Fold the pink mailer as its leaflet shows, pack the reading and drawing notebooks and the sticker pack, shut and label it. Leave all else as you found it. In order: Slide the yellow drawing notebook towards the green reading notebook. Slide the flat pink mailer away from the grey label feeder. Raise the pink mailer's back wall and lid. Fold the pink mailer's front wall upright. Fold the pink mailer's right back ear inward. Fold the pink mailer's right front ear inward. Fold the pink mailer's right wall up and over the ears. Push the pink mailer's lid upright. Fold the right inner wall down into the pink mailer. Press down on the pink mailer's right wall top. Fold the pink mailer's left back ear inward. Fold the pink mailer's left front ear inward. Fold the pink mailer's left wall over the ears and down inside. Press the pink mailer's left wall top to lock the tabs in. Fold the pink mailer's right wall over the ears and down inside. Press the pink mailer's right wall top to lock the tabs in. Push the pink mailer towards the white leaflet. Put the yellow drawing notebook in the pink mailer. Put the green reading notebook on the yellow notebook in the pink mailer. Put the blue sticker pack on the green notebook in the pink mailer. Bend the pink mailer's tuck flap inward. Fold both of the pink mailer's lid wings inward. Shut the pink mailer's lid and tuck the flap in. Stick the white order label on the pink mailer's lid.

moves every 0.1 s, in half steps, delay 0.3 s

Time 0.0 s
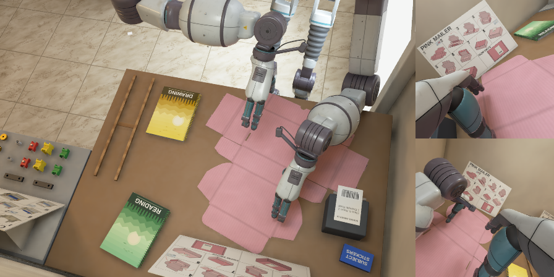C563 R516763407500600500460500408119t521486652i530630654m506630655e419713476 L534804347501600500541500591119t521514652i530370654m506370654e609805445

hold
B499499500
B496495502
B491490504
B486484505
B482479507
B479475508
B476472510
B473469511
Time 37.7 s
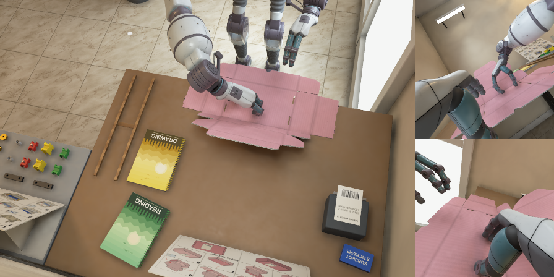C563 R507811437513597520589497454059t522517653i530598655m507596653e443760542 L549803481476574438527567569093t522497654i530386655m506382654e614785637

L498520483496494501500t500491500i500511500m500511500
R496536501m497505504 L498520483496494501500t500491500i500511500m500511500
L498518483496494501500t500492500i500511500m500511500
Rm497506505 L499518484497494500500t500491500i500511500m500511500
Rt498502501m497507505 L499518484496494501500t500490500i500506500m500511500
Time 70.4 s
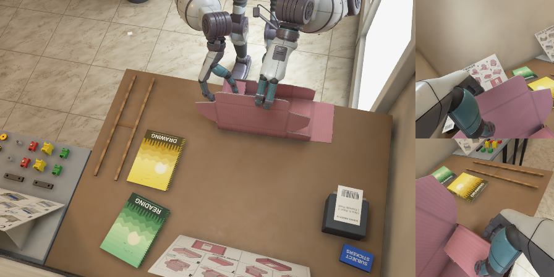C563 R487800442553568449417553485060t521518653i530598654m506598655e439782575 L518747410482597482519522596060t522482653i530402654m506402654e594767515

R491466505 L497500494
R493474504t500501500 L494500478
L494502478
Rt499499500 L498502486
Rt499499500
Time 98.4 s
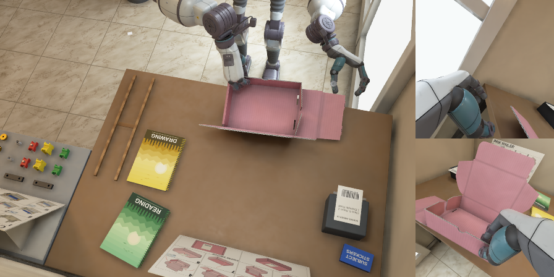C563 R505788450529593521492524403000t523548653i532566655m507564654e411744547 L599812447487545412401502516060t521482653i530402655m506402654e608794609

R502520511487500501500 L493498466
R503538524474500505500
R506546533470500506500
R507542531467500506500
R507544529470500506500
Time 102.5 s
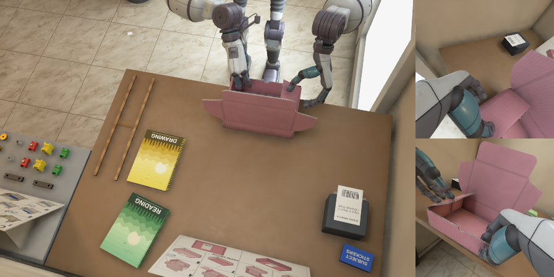C563 R507804457523596487491489401000t523548653i532566655m507564653e407758565 L551794433431568475430447548060t522482653i530402655m506402654e628779552

L499504499500500500500i500501500
Lt500493500i500503500m500502500
Li500504500
R497518503503498503500t501518494i498487495m500495498 L497504497500498497500t499493499
R497512503t500506498i499495498m500498499 L492514497498494489500t499493499i500504500m500503500
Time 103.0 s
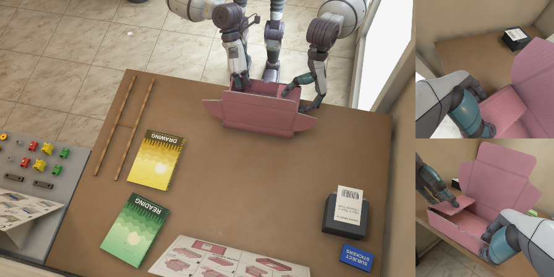C563 R507804457523596487491489401000t523548653i532566655m507564653e407758565 L549800432431568475430447547064t522486654i530402654m506401654e625781552

R497506503503500500500t500499500i500500499m500501500 L485524495495488477500
R499500501i501500500 L484528501493484471500t500494500i500504500m500503500
R499488501t500499500i501500500 L487526504493480469500
R500462500t500499500i500500499m500501500 L491522508492480467500t500495500i500504500m500503500
R497438500t500497500i499502500m500503500e487472485 L494518508492480467500i500504500m500503500
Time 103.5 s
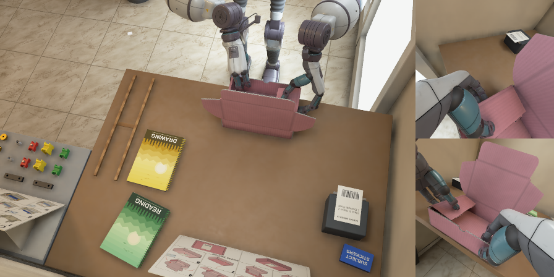C563 R507804458522597488491490401000t524547653i532568655m507565653e407757565 L548803431440574470422455544055t522480653i530406655m506404654e622782551

R481434509t499493499i500508499m500509500e472466493 L497520508493480466500t499496499i500504499
R460440518t498489500i499512500m500512501e457466512 L497520508494480467500t499496499i500503499m500503499
R436458531t498488500i499512499m500514501e443470536 L497518508494482467500t499496500i500503500m500503500
R422466536t499488501i498511500m499513501e434466549 L498512507493482469500
R416476542t499493500e432464559 L500512506493484471500t499497500
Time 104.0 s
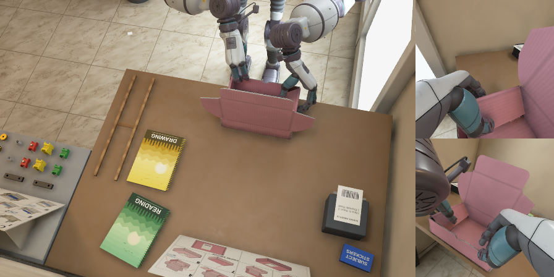C563 R504791459522597488491490401010t523541653i532573655m507571653e404753563 L548807432470585456406483531045t523475653i530411654m506408654e613784548

R416476539t500497500e433460564 L503510503495484474500t499496500i500503500m500502500
R416476539t500501500e436456566 L504508502495486477500m500503500
R420480537t500501500e443458563 L503508500494488478500t499496500
R451488523e466474539 L503508500495488480500t499496499i500503499m500503499
R484496509e488490514 L503508500498490483500i500503499e471504494
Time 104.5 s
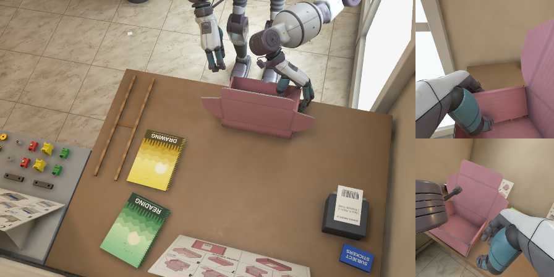C563 R483782469522597488491489401037t522529653i530586655m506586655e387744576 L548809433499586449402508517038t523471653i530414654m506412654e604784544

L501506499499494490500t499497500i500503500m500502500e479506500
L503504500t499496500i500503500m500502500
Li500504500m500502500
Lt500494499i500505499m500503500
R500502500 Lt500493499i500506499m500504500
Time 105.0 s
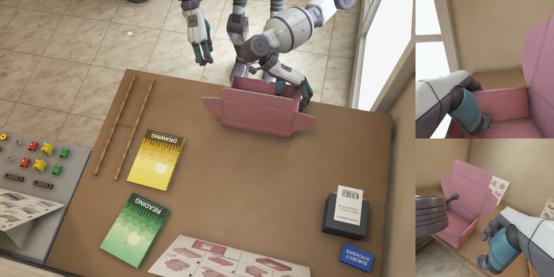C563 R474779473522597488491490401036t522530653i530586655m506586655e379738585 L549810433514584447403522509031t523467652i530416654m506415654e598785541

Lt500492498i500506498
Lt500491498i500507498m500504499
Lt501491498i500507499m500504499
Lt501490498
Lt501489497i499508498m500504499
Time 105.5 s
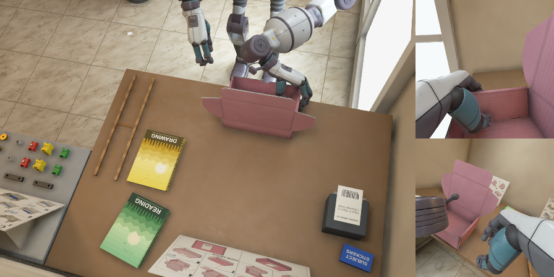C563 R474779473522597488491490401036t522530653i530586655m506586655e379738585 L550810434514584447403522509024t522464652i530420654m506419654e598785541

Lt501487497i499509498m500505499
Lt501486496i500510497
Lt501486496m500505498
Lt501485496i500511497m500506498
hold
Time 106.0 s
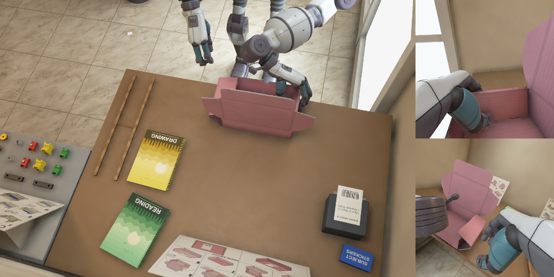C563 R474779473522597488491490401036t522530653i530586655m506586655e379738585 L550810434514584447403522509021t522463652i529421654m506420654e598785541

hold
hold
L500502500t501485496
L501504501
hold
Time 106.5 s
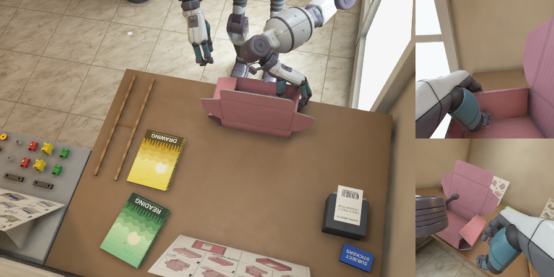C563 R474779473522597488491490401036t522530653i530586655m506586655e379738585 L550810434514584447403522509017t523461652i530424654m506423653e598785541

Lt501485495i500510497m501505498
Lt502483494i499512496m501506498
Lt502480493i499513496m500507498
Lt502480493i499513496
Lt502480493i500513496
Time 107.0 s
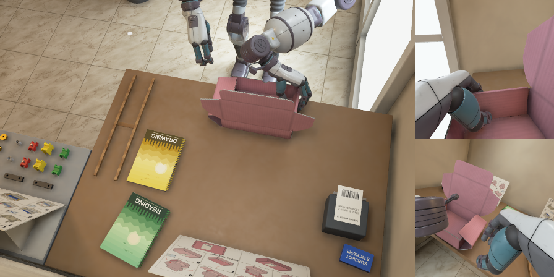C563 R474780473522597488491490401036t522530653i530586655m506586655e379738585 L550811434514584447403522509015t523459652i530424653m506423653e598785541

Lt502483495i500511497m500504499
Lt501491497i500506498m500502500
Li500507498
Lt501490497i500508498m501504499
hold
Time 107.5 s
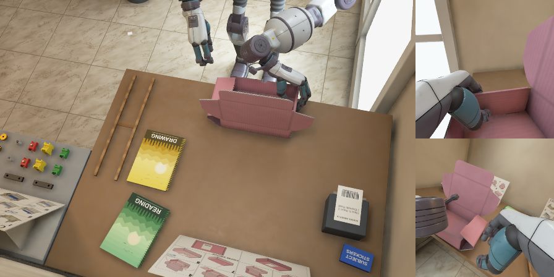C563 R474780473522597488491490401036t522530653i530586655m506586655e379738585 L550811434514584447403522509005t523453651i529429653m506427652e598785542

R505490490499502501500t500497500i500503500m500503500 L500502500500500497500t501488496i500509497
R514460468497504503500t500494500i500506500m500506500 L499508501499500493500t501486495i500510496e488504505
R524432446496506504500t500491500i500509500m500509500 L497512500498500491500t501483494i500512496m500505498e481508512
R527422438497506506500t500490500i500509500m500510500 L497516500498500489500t501482494e480510513
R527424438497506506500t500493500 L497518500499500490500i499513495m500506498e483508511
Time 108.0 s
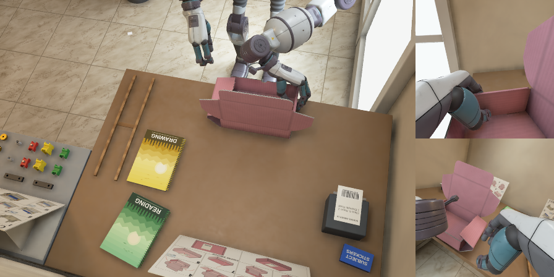C563 R475778472522597487490489401039t521528653i530588655m505588655e380738584 L550811434515583447403524509005t523454651i530429653m506428653e598785541

R527424438496508504500m500503500 L500516500500500494500i499515495e490506507
R528424436496508504500 Li499516494
R528426436495506507500i500501500
R528422436495506507500e539464424
R527422438495508507500e539460427
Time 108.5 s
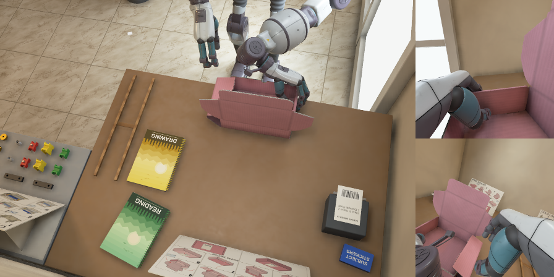C563 R482757456517597483485485402059t521518653i530597655m505598655e388734565 L549811434521581445405531508004t524452651i530427654m506427653e594786544

R527426435496506504500e543462428
R530436429496506504500e548466431
R535448422496506504500e555468433 Lt499485495m500507497
R541470414e561474436
R545494410e563484442
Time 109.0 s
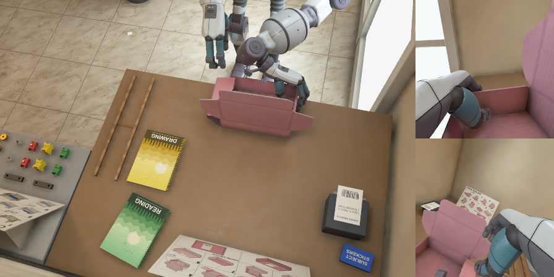C563 R489738439511597479480481404060t521518653i530598655m505598655e399726545 L549811434521581445405531509004t525452651i530427654m506427653e594786544

R545510407499500501500e568490446
R539518415e563494459
R530534438e546506477
R519548464e526518493
R508562488e510530505
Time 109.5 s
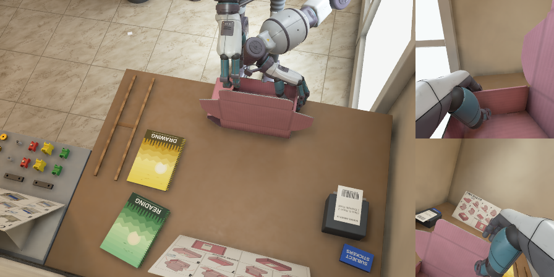C563 R500733416509597478478480404060t521518653i530598655m505598655e415719529 L549811434521581445405531509004t524452651i530427654m506427653e594787544

R503552503e498530513
R503530519e491520514
R507508529
R508500533
R508500533
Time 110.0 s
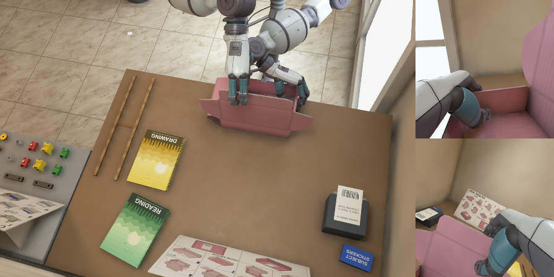C563 R504745411509597477478480405060t521518653i530598655m505598655e422724526 L549811434521581445405530509004t524452651i530427654m506427653e594787544

R508502533 Lt498485494m500508497
R507502526
R505502514
hold
hold
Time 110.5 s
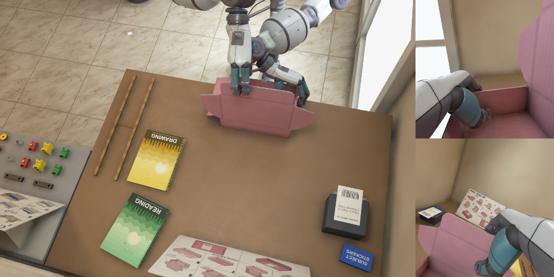C563 R506745420509597476478479405060t521518653i530599655m505598655e419727529 L549811434521581445405530509004t524452651i530427654m506428653e594787544

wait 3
R502502496
R500502494 Lt498486495
hold
hold
L500512497501500501500t498488496i499514495m501506498e491504508
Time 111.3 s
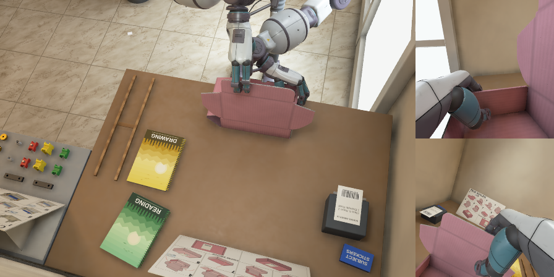C563 R506745421509597477478479405060t521518653i530599655m505598655e419727530 L549811434521581445405530509004t524452651i530428654m506428653e594787544

L500508497503500506500t499495498i500506498m500503499e487508515
L497506497503500506500t501500500i501500500m499500500e484510518
L497504497503500506500t500501500i500499500m500499500e481510518
L497500497503500506500t500501500i500499500e481510518
L496496498501500507500t500501500m500500499e482508516
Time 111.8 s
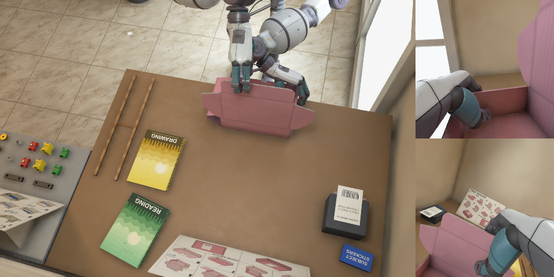C563 R506745421509597477478479405060t521518653i530599655m505598655e419727530 L549811434519582445405529509004t524452651i530427654m506427653e593787545

L496494498501500507500t500502500i500498500m500498499e482508516
L499490499502502509500t500507501i500494500m500494500e485506516
R501502501 L503482500506508516500t499515501i500489500m500489500
L506470500509514524500t498516501i500488500m500487501
L507464499511518530500t498515501i500488500m500488501
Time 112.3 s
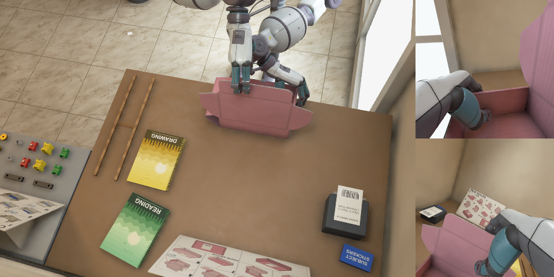C563 R506745421509597477478479405060t521518653i530599655m505598655e419727530 L548810433514584447403523510010t524455651i530425654m505425653e588790549

L506466500513518532500t499513501i500489500m500489501
L504464499514518530500t499511500i499490500m500491500
L506462497514518530500t500507500e516496494
Ri500499500 L503458494514516530500e512494486
L500456494517516530500i500499500
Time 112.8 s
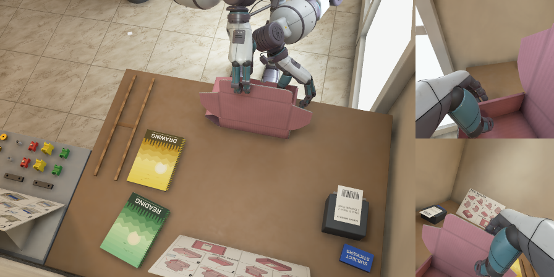C563 R506745421509597477478479405060t521518653i530599655m505598655e419727530 L548803433489588454403499522046t522475653i530408654m505408654e591791553

L495452494519516529500
L486456494519514526500e485486465
L459472491519508515500e481480450
L440490490517502501500e467478446
L454512494510500496500
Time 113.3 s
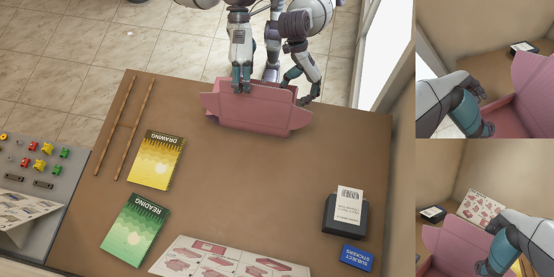C563 R506745421509597477478479405060t521518653i530598655m505598655e419727530 L547791433458586471412468534059t521482653i530402654m505402654e592789549

L480524499
L500532503
L504530502
L503538500m500497501
L500546500m499494502
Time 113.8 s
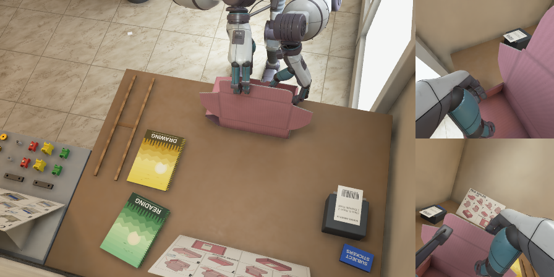C563 R506745420509597477478479405060t521518653i530598655m505598655e419727530 L537790431453586482415460533059t521482653i530402654m505402654e586786540

L496542501m499490503
L494540500m498487504
Lm498485504
Lm497482504
Li500498500m497480505
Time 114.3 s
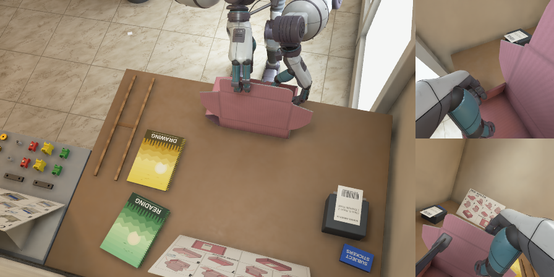C563 R506745422509597477478479405060t521518653i530598655m505598655e419727530 L538792432456587480413464534054t521482653i530403654m508412651e587786542

Lm496479505
Lm496477505
Lm495475505
Lm494474505
Lm494472505
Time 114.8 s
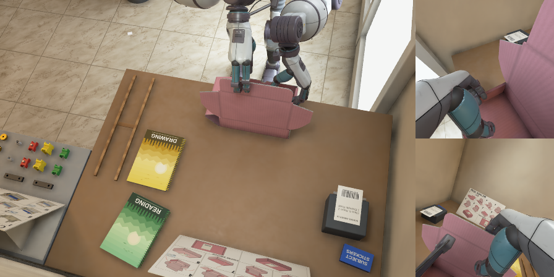C563 R506745422509597477478479405060t521518653i530598655m505598655e419727530 L538793432457588480412465534055t521482653i530402654m508411651e587786541

Lm493472504
Lm493471504
Lm492471503
R500498492 Lm492471503
R501474489 L500538500m492470503
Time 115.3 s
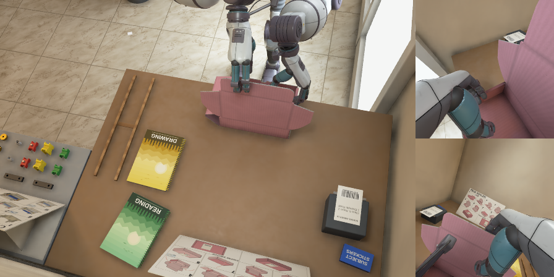C563 R506745422509597477478479405060t521518653i530598655m505598655e419727530 L537792432458588480412466534057t521482653i530401654m507407653e587786541

R501442486e498464483 L500532500m492470503
R500436508500504497500 L500530500
R495456542502510493500 L497526500m493482500
R491482579505514487500 L494512500
R487492601505518485500e467524538 Lm505519499
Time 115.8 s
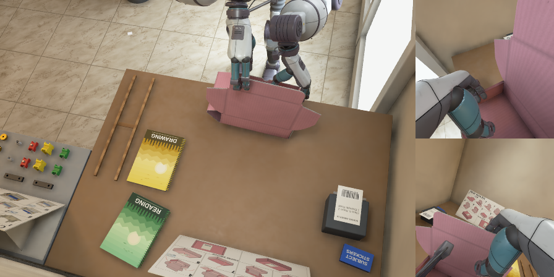C563 R506739421509597476478479405060t521518653i530598655m505598655e419724528 L538791432458589480412466534064t521482653i530401654m505395656e587786540

R482518595507522480500e470536544 Lm507523498
R477536570508526476500 Lm506521498
R471548540510528475500
R468552518510528475500
R466552510510530475500
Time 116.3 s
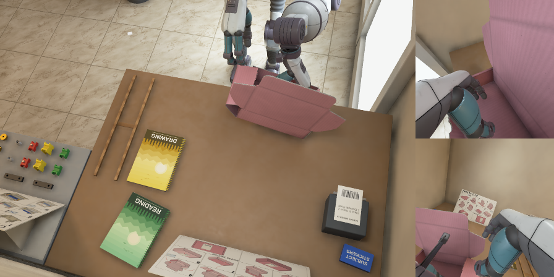C563 R503733440518596477463485408060t521518653i530598655m505598655e412728535 L537794432453586482415460534065t521482653i530401654m503392656e586787542

R466550510508530473500
R466550510508528473500e495542539
R466550510507528475500
R466548507507530475500
R467550508508530476500 L500506500
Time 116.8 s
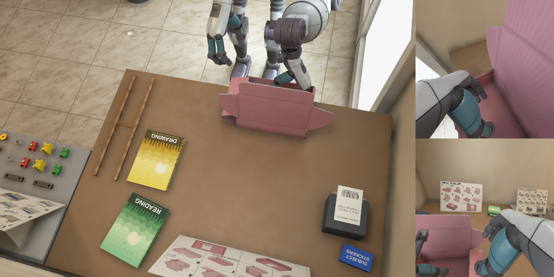C563 R496744446534591477439503421060t521518653i530598655m505598655e410741545 L537794431452586482415460533060t521482653i530401654m506401654e586787542

R467548508508528476500
R467548508507528475500
R467548508507528475500e501536543
R467548508507530475500e502534541
R467546508507530475500e505536541
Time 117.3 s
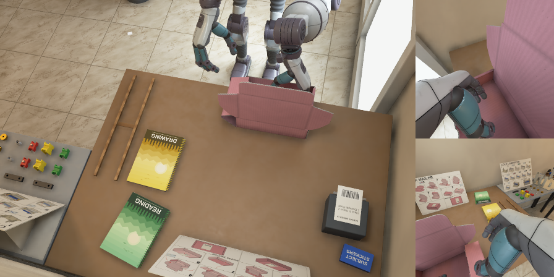C563 R487755448548583471423524441060t521518653i530598655m505598655e410753556 L537794431452586482415460533060t521482653i530401654m506401654e586787542

R468550510507528475500e507538543
R468550510507528475500e508536544
R470556509507528475500e512536546
R474568507507526478500e516538547
R481584506507524480500e518538546
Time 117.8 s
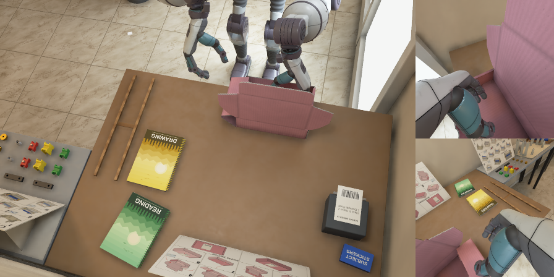C563 R479767450558572462419547464060t521518653i530598655m505598655e411762568 L537794432453586482415460533060t521482653i530401654m506401654e586787542

R493588504503516489500
R503586500502506496500
R516570496
R527554494500502500500
R539532492
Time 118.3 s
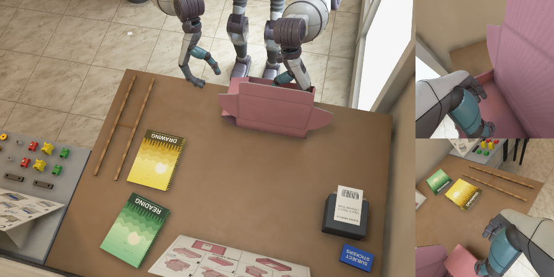C563 R473785451562563453424563484060t521518653i530598655m505598655e415772579 L537794432453586482415460533060t521482653i530401654m506401654e586787543

R541514492e523506484
R542498489
R537496490
R536496492501500501500
R536496492501502504500
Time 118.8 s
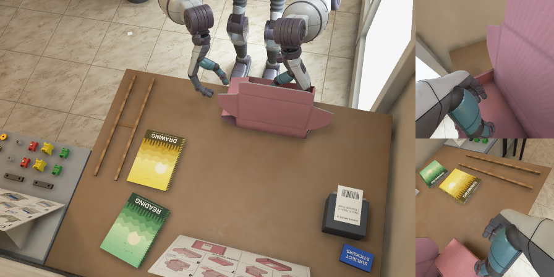C563 R481797449562562452425564485060t521518653i530598655m505598655e421776580 L537794432453586482415460533060t521482653i530401654m506401654e586787542

R527504491499506511500
R519516491502510520500
R510520491503514524500e525496469
R510522491502514526500e527494467
R510524491502514528500
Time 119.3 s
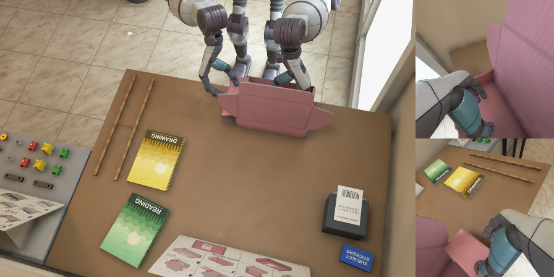C563 R490797446559565451422561487060t521518653i530598655m505598655e428777574 L537794432453586482415460533060t521482653i530401654m506401654e586787543

R510526491503514527500
R510528493503510519500t497507500
R506528495t494511500
Rt491515500
Rt490517500
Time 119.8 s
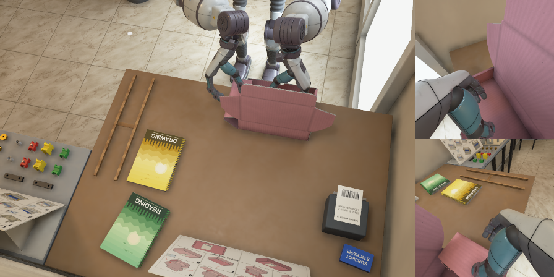C563 R491800444537575446410543498069t526509653i530598655m505598655e435776566 L537794432453586482415460533060t521482653i530401654m506401654e586787543

R503524494504502510500t489519500
Rt488521499
Rt487523498
Rt487524498 L502500490
Rt486525497 L501498489
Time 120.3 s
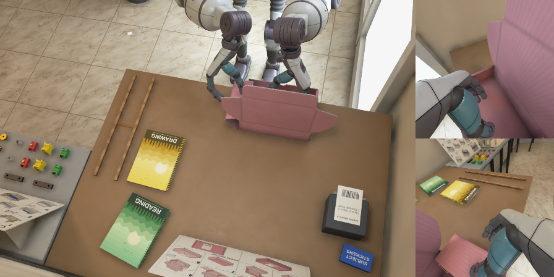C563 R491800444536575445409542499070t527508654i530598655m505598655e436776566 L537794432453586482415460533060t521482653i530401654m506401654e586787543

Rt486526497
Rt486527496
Rt485528496 L499502496
Rt485529495
Rt485529495
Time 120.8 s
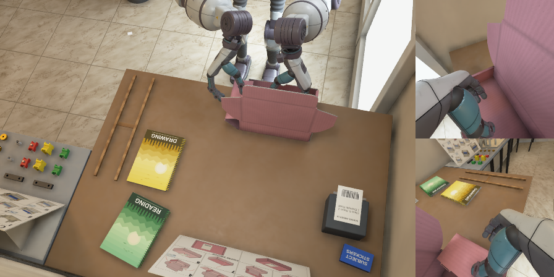C563 R492800443536575444410543499067t525511654i530598655m505598655e437776566 L537794431453586482415460533060t521482653i530401654m506401654e586786542

Rt485530494
Rt485530494
Rt484530494
Rt484530494
Rt484529494
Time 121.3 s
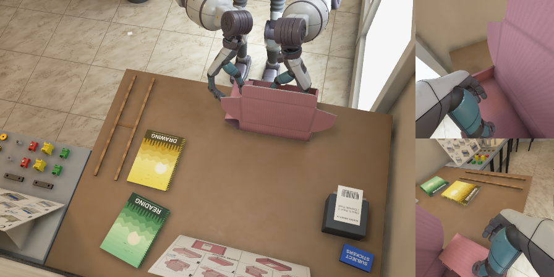C563 R492799443536575444410543499064t524514654i530598655m505598655e437776566 L537794432453586482415460533060t521482653i530401654m506401654e586787542

Rt484529493
hold
hold
Rt484519495
Rt486506498
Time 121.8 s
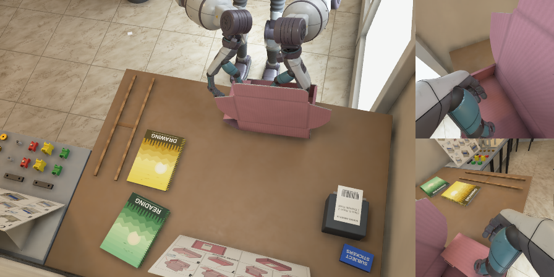C563 R492799443536574444410543499057t523520653i530598655m505598655e437776566 L537794432453586482415460533060t521482653i530401654m506401654e586786542

Rt492495501
Rt495490502
Rt499485503
Rt503483503
Rt506484503
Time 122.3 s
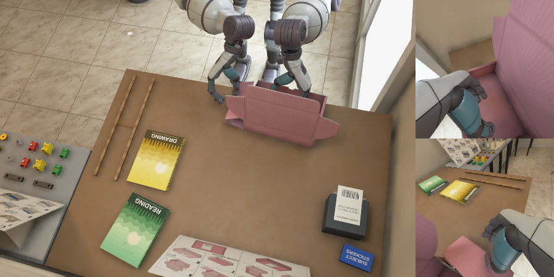C563 R492803442532577445408539500035t506542648i530598655m505598655e438776565 L537793430453586482415460533060t521482653i530401654m506401654e586786541

R500506500t508487502
Rt510490502
Rt511494502
Rt511497501
Rt506501501
